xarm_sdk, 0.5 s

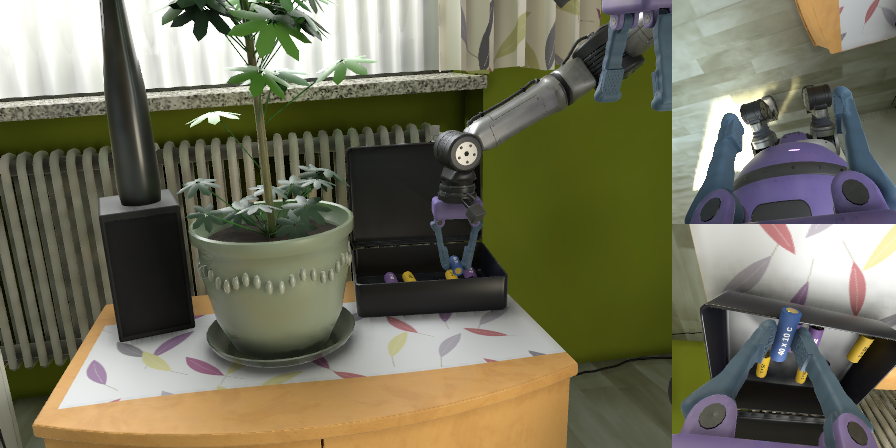R 449 -484 102, 2 0 -100, 99 -16 2, 19. L 372 -62 433, 0 0 -100, 0 -100 0, 100. Camera 777 602 505, -9 -96 -27, -99 11 -6
right.set_servo_cartesian([448.8, -484.0, 102.2, 178.8, -0.1, 80.9])
right.set_gripper_position(159)
left.set_servo_cartesian([371.5, -62.1, 433.1, -180.0, 0.1, 0.0])
left.set_gripper_position(850)

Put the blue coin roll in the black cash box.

right.set_servo_cartesian([415.9, -529.5, 68.9, 180.1, -0.1, 83.6])
right.set_gripper_position(0)
left.set_servo_cartesian([371.5, -62.0, 433.1, -180.0, 0.0, 0.0])
